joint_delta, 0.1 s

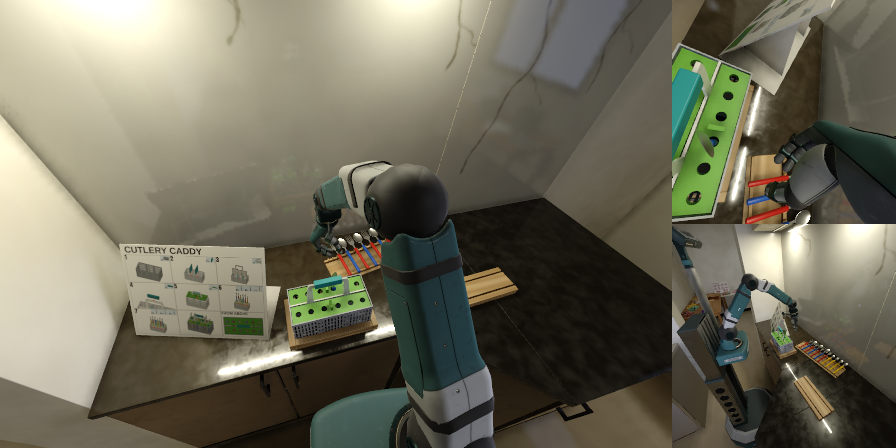R joints -15 31 99 39 -52, 562 119 180, -8 -51 -85, 41 76 -50, 26, tips 15 26 125, 24 67 125, 6 67 126. Torso joints 694. Base. Camera 22 165 820, 72 -7 -69, -10 -100 0

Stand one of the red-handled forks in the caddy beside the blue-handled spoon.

R505560435506404501t500499500i500501500m500500500 B500500500
